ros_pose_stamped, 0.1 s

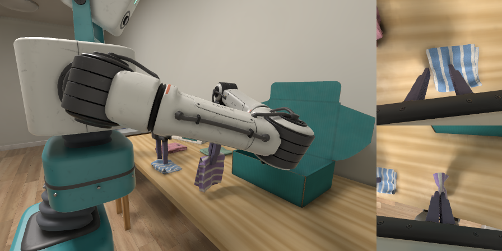R 436 -35 136, 0 24 -97, 3 -97 -24, 3. L 395 322 26, 0 -5 -100, 9 -99 5, 50. Base. Camera 3 -558 405, 52 83 -20, 85 -53 0
right_pose: {position: {x: 0.4359, y: -0.0346, z: 0.1356}, orientation: {x: -0.993, y: -0.013, z: -0.001, w: 0.120}}
right_gripper: {position: 0.0031}
left_pose: {position: {x: 0.3945, y: 0.3222, z: 0.0257}, orientation: {x: 0.999, y: 0.047, z: -0.001, w: 0.026}}
left_gripper: {position: 0.0504}
base: {forward: 0.0000, left: 0.0000, turn_left: 0.000}

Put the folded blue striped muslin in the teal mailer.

right_pose: {position: {x: 0.4360, y: -0.0345, z: 0.1356}, orientation: {x: -0.993, y: -0.013, z: 0.000, w: 0.121}}
right_gripper: {position: 0.0004}
left_pose: {position: {x: 0.3945, y: 0.3222, z: 0.0242}, orientation: {x: 0.999, y: 0.047, z: -0.001, w: 0.026}}
base: {forward: -0.0001, left: 0.0000, turn_left: 0.000}
